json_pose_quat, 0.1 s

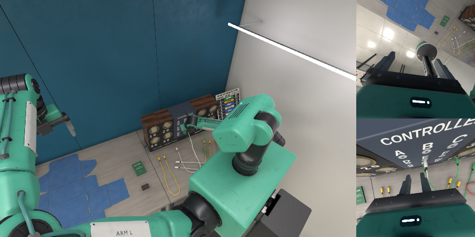R 628 -341 195, 47 -17 -87, -33 -94 0, 26. L 527 397 781, 0 0 -100, 0 -100 0, 110. Base. Camera -34 391 1283, 50 -50 -70, -70 -71 1
{"right": {"position": [0.628, -0.341, 0.195], "rotation": [0.044, 0.953, -0.160, 0.253], "gripper": 0.026}, "left": {"position": [0.527, 0.397, 0.781], "rotation": [0.000, 1.000, 0.000, -0.001], "gripper": 0.110}, "base": [0.000, 0.000, 0.000]}

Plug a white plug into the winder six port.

{"right": {"position": [0.630, -0.297, 0.184], "rotation": [0.050, 0.949, -0.182, 0.252]}, "left": {"position": [0.528, 0.398, 0.780]}}
